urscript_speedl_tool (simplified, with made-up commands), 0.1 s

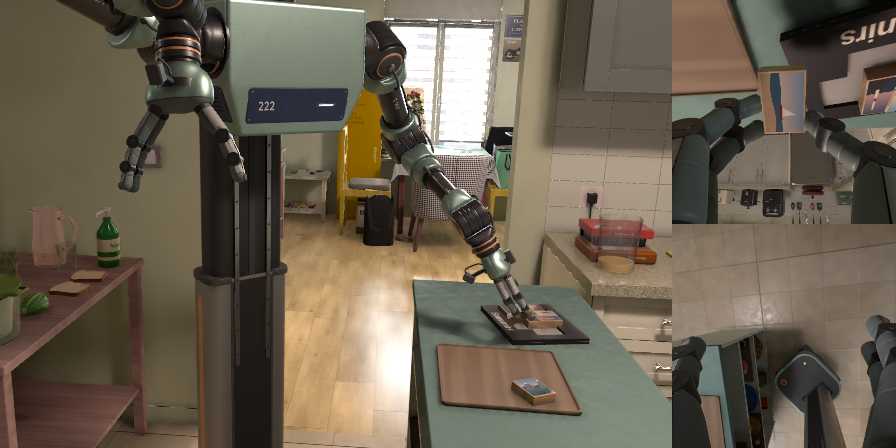R -196 146 877, 9 94 -32, -99 13 11, 126, tips 0 -75 146, 12 74 147, -12 74 147. L 437 525 1458, 54 83 -14, 26 -1 97, 30, tips 0 24 145, 12 -24 147, -12 -22 146. Base. Camera 619, 1 23 97, 100 -3 0

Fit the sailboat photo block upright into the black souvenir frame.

right: speedl(in_tool([0.000, 0.000, 0.000, 0.00, 0.00, 0.00]), a=5)
right: rq_move(0)
right: set_thumb([0.000, 0.000, 0.000])
right: set_index([0.000, 0.000, 0.000])
right: set_middle([0.000, 0.000, 0.000])
left: speedl(in_tool([0.010, 0.040, 0.011, 0.06, 0.29, 0.68]), a=5)
left: rq_move(224)
left: set_thumb([0.000, 0.000, 0.000])
left: set_index([0.000, 0.000, 0.000])
left: set_middle([0.000, 0.000, 0.000])
set_base([0.000, 0.000, 0.00])
